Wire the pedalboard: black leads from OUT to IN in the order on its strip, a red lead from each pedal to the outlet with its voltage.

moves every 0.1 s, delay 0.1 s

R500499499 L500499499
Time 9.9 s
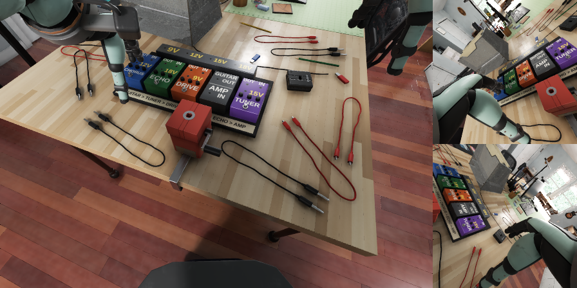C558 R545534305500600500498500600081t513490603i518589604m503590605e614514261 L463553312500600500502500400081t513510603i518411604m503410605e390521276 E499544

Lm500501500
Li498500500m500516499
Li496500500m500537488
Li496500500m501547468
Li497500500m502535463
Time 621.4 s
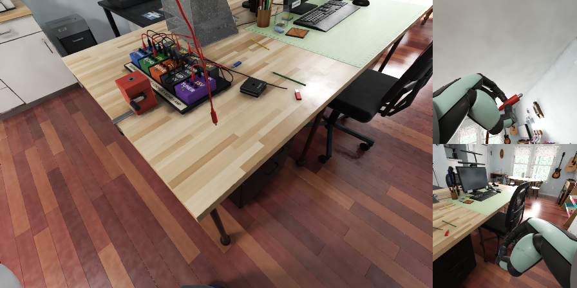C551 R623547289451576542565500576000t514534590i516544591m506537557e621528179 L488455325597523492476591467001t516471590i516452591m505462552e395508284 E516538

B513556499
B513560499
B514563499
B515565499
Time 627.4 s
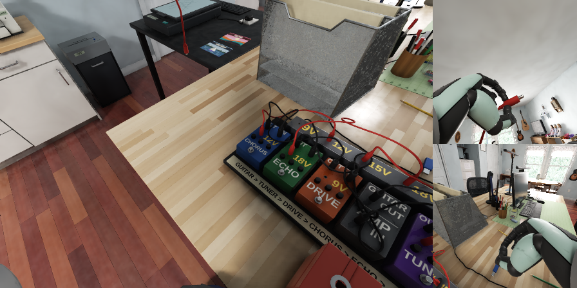C551 R624547288451577542565500576000t514534590i516544591m506537557e619528180 L488455325597523492476591467001t514471590i517452591m505462552e393508285 E516538

Lt502492496
hold
hold
hold
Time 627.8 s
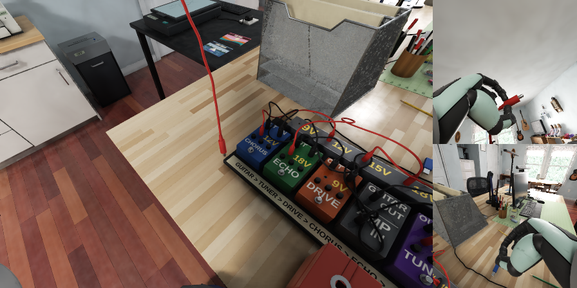C551 R624547288451577542565500576000t514534590i516544591m506537557e619528180 L488455325597523492476591467001t515471590i517452591m505462552e393508285 E516538

hold
hold
hold
hold
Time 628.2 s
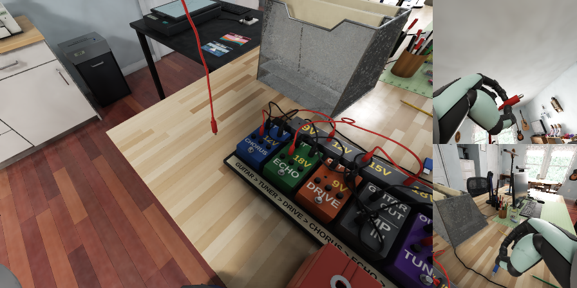C551 R624547288451577542565500576000t514534590i516544591m506537557e619528180 L488455325597523492476591467001t515471590i517452591m505462552e393508285 E516538

hold
hold
hold
hold
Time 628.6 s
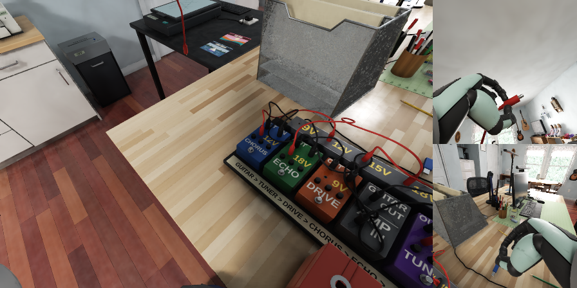C551 R624547288451577542565500576000t514534590i516544591m506537557e619528180 L488455325597523492476591467001t515471590i517452591m505462552e393508285 E516538

Lt503491496
hold
hold
hold
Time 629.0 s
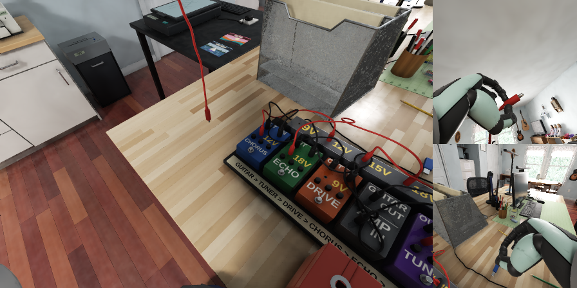C551 R624547288451577542565500576000t514534590i516544591m506537557e619528180 L488455325597523492476591467001t516471590i517452591m505462552e393508285 E516538

hold
hold
hold
hold
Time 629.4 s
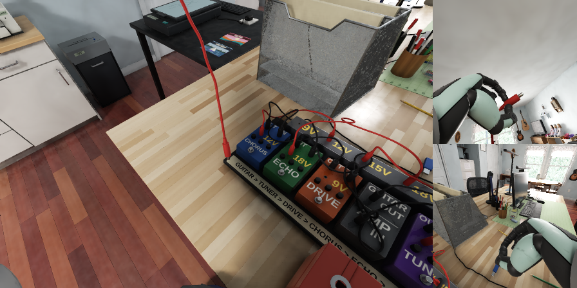C551 R624547288451577542565500576000t514534590i516544591m506537557e619528180 L488455325597523492476591467001t516471590i517452591m505462552e393508285 E516538

hold
hold
hold
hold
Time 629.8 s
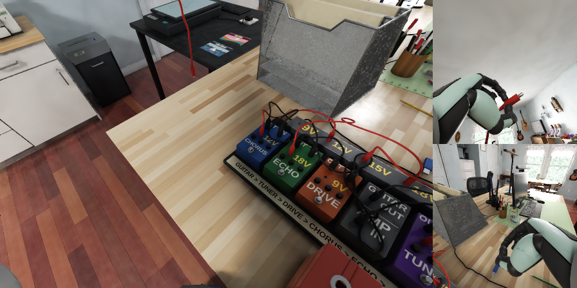C551 R624547288451577542565500576000t514534590i516544591m506537557e619528180 L488455325597523492476591467001t516471590i517452591m505462552e393508285 E516538

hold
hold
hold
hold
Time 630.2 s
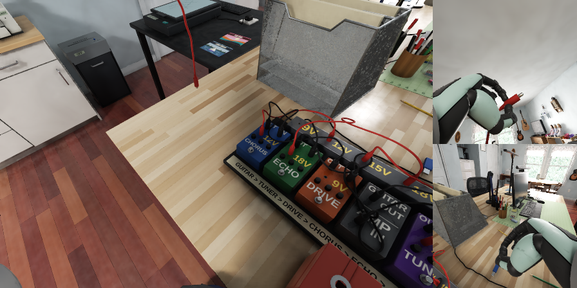C551 R624547288451577542565500576000t514534590i516544591m506537557e619528180 L488455325597523492476591467001t516471590i517452591m505462552e393508285 E516538

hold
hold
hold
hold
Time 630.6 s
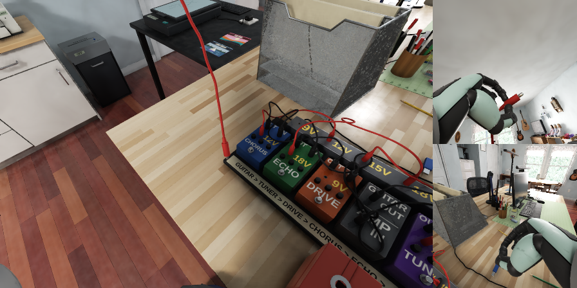C551 R624547288451577542565500576000t514534590i516544591m506537557e619528180 L488455325597523492476591467001t516471590i517452591m505462552e393508285 E516538

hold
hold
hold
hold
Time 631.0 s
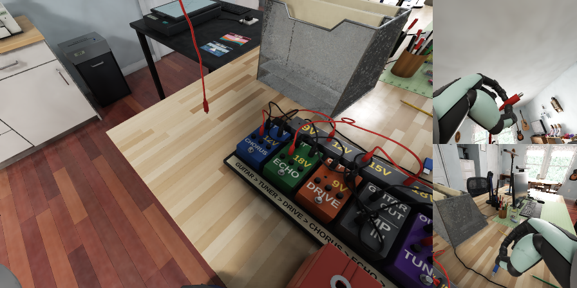C551 R624547288451577542565500576000t514534590i516544591m506537557e619528180 L488455325597523492476591467001t516471590i517452591m505462552e393508285 E516538

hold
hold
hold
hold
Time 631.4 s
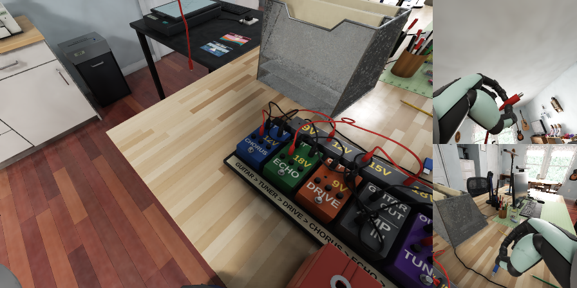C551 R624547288451577542565500576000t514534590i516544591m506537557e619528180 L488455325597523492476591467001t516471590i517452591m505462552e393508285 E516538

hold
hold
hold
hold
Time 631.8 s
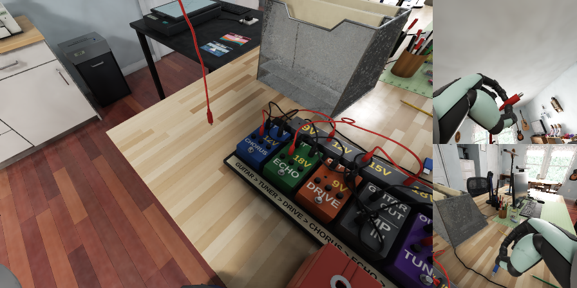C551 R624547288451577542565500576000t514534590i516544591m506537557e619528180 L488455325597523492476591467001t516471590i517452591m505462552e393508285 E516538

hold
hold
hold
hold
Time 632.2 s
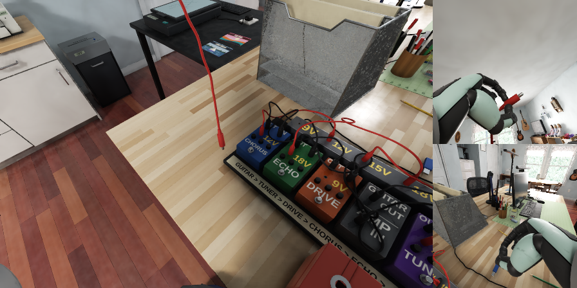C551 R624547288451577542565500576000t514534590i516544591m506537557e619528180 L488455325597523492476591467001t516471590i517452591m505462552e393508285 E516538

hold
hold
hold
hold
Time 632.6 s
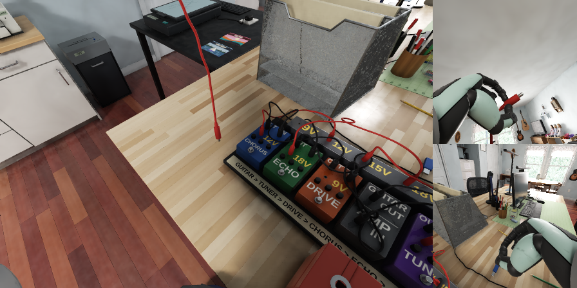C551 R624547288451577542565500576000t514534590i516544591m506537557e619528180 L488455325597523492476591467001t516471590i517452591m505462552e393508285 E516538

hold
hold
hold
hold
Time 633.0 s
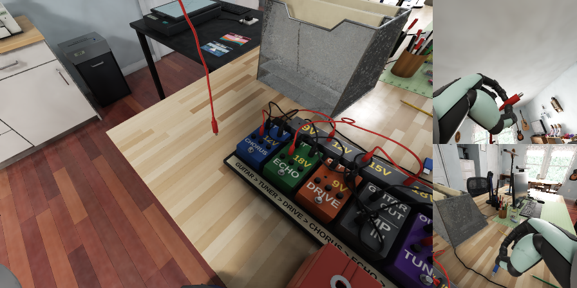C551 R624547288451577542565500576000t514534590i516544591m506537557e619528180 L488455325597523492476591467001t516471590i517452591m505462552e393508285 E516538

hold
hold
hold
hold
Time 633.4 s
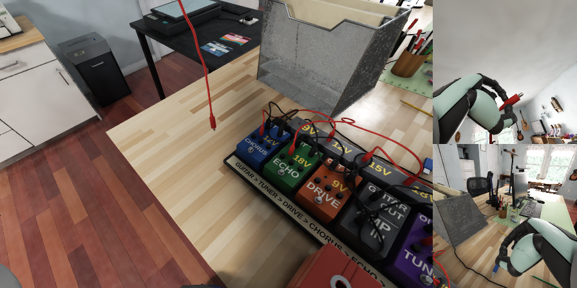C551 R624547288451577542565500576000t514534590i516544591m506537557e619528180 L488455325597523492476591467001t516471590i517452591m505462552e393508285 E516538

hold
Lt503491496
hold
hold
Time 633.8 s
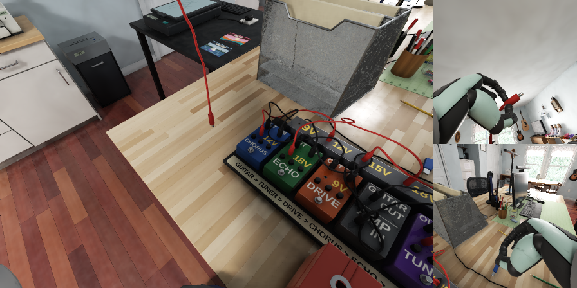C551 R624547288451577542565500576000t514534590i516544591m506537557e619528180 L488455325597523492476591467001t517471590i517452592m505462552e393508285 E516538

hold
hold
hold
hold
